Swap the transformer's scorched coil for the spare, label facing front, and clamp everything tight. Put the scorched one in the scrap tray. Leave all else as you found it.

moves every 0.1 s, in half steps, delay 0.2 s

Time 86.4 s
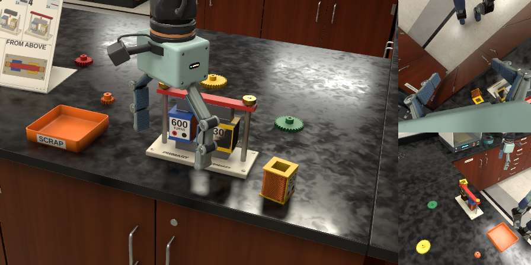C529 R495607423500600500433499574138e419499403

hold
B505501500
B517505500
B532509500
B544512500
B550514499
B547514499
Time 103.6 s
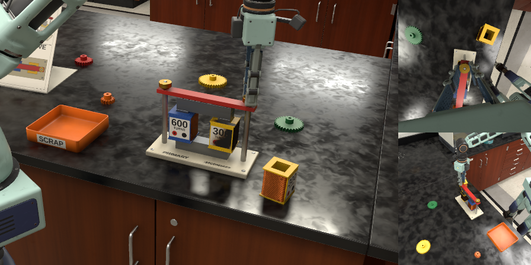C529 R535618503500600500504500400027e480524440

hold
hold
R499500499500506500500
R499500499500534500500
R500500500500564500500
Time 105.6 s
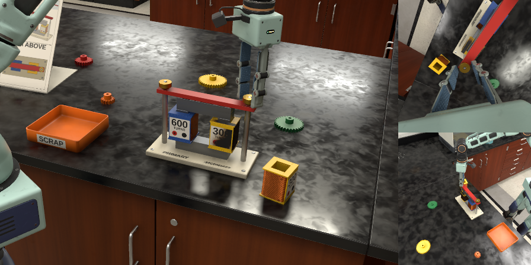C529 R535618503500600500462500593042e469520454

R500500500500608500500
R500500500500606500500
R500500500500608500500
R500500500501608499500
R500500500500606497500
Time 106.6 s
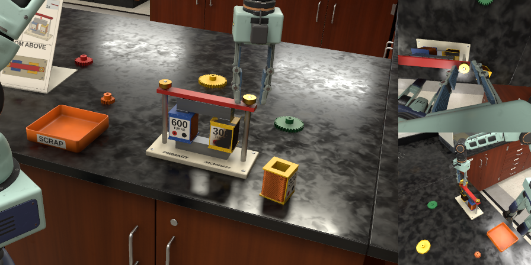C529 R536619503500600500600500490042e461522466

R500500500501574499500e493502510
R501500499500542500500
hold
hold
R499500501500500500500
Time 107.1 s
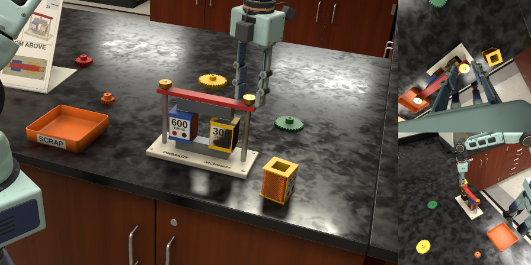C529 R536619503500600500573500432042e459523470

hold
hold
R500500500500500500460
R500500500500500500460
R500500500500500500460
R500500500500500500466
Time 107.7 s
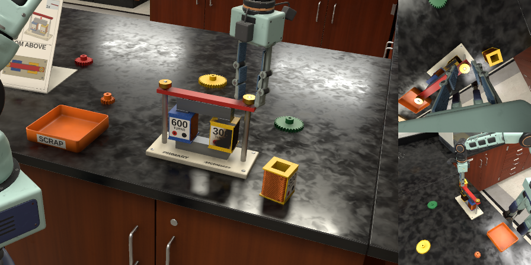C529 R536619503500600500573500431039e459523470

hold
hold
R500500500500494500500
R500500500500466500500
R500500500500434500500
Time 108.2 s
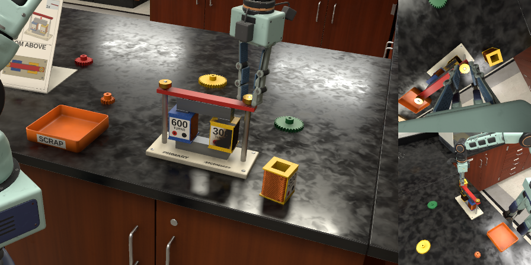C529 R536619503500600500573500432027e459523470

R500500500500412500500
R501500499500400500500
R501500499499396501500
R501500499497392500500
R501500499500392500500
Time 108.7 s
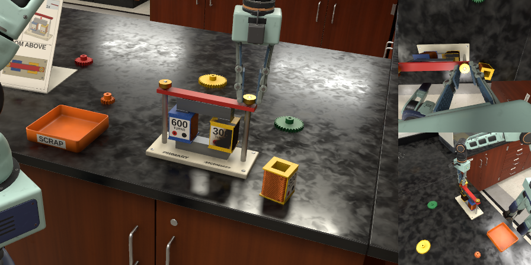C529 R535618504500600500600500498027e461522466

R501500499500392500500
R503500500500392500500
R503500500499390501500
R503500500500394500500
R503500500500392500500
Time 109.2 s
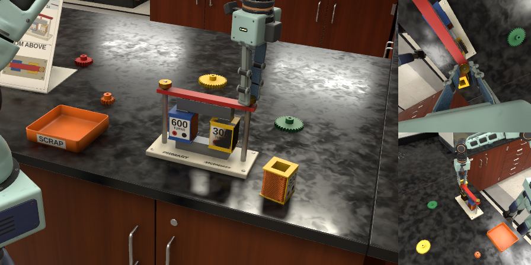C529 R535618503500600500553500585027e464520461

R503500500499392501500
R503502500499392501500
R504502501500392500500
R504502501500394500500
R504502501500392500500
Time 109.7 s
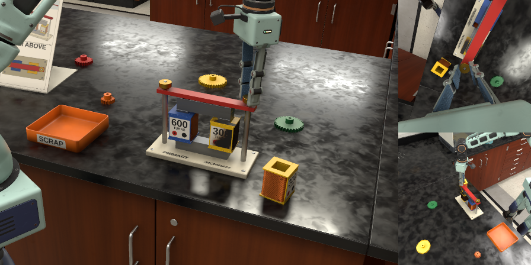C529 R535618503500600500455500589027e468520455

R503502503500392500500
R503502503500394500500
R503502503500392500500e519506477
R503502503500392500500
R503502503500392500500
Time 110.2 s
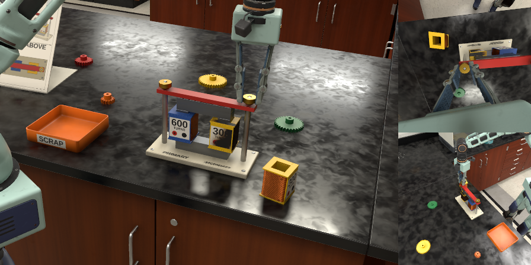C529 R535618503500600500400500508027e472521450

R501502501500392500500
R501502501500392500500
R501502501500390500500
R501502501500394500500
R501502501500408500500
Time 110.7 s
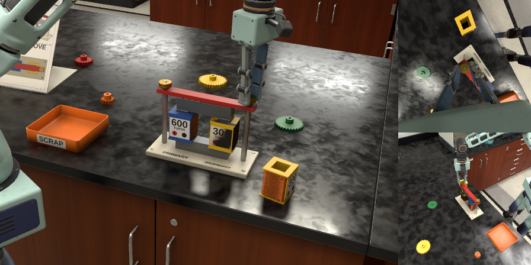C529 R535618503500600500442500419027e476523444

R501502501500428500500
R501502501500456500500
hold
hold
hold
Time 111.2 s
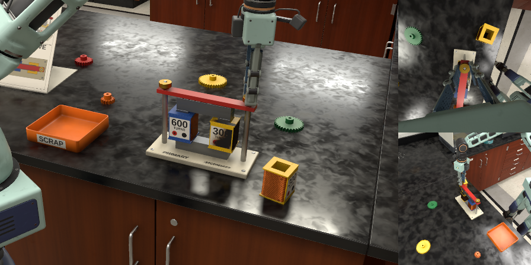C529 R535618503500600500503500400027e480525440

R501502501500500500515
hold
hold
hold
R499500499500518500500
R499500499500550500500
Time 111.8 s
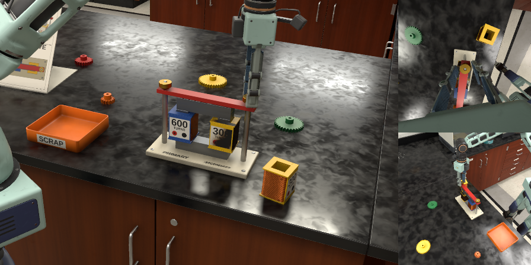C529 R536618504500600500503500400042e480525440

R499500501500578500500
R500500500500596500500
R500498500500604500500
R500498500500606500500
R500500500500608500500
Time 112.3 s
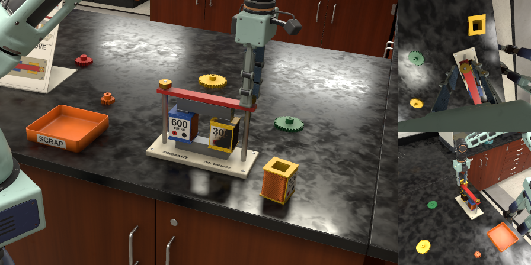C529 R536618503500600500451500413042e477523443

R500500500500606500500e488494516
R500500500499606499500
R500500500500608500500
R499500501500608500500
R500500500500606500500
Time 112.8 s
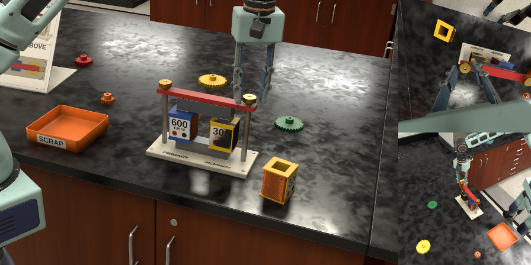C529 R536618503500600500400500496042e473521448

R500500500500608500500
R500500500500608500500
R500500500500608500500
R500498500499608499500
R500498500499608499500
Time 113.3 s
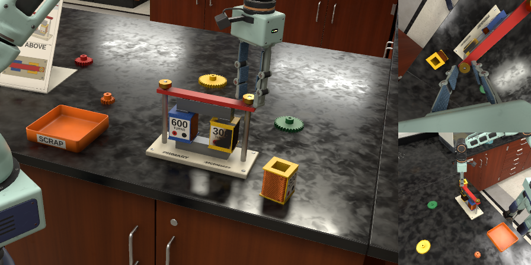C529 R535618503500600500445500583042e469520454

R500500500501606499500
R501502499501608499500
R500500500500608500500
R499500501500608500500
R500500500500608500500
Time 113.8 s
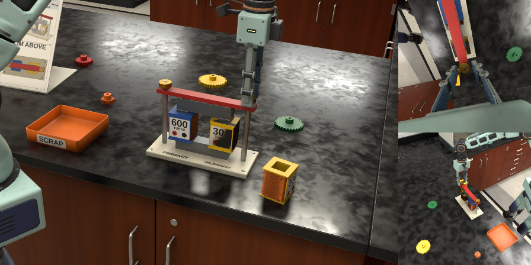C529 R536618503500600500542500591042e465520460

R499500499500608500500e489502514
R500500500500606497500
R500500500500608497500
R500500500500606500500
R500502500500598500500
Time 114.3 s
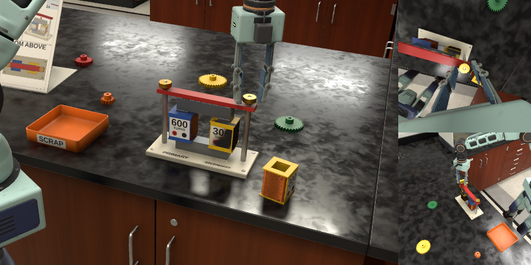C529 R536618503500600500600500510042e462521465

R500500500500584500500
R500498500500558500500
R500500500500526500500
hold
hold
